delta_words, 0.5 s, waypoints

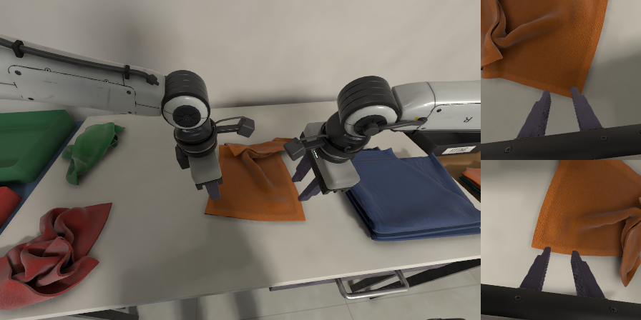R 149 391 274, -6 98 19, -16 -20 97, 40. L -67 393 278, 3 99 15, 28 13 -95, 40. Base. Head -6 47. Camera 1283, 0 73 68, 100 0 0

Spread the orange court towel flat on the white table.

R left 9 down 37 near 40 tipnear 4 cw 8 tipright 1 L down 36 near 27 cw 23 tipleft 4 B500500500
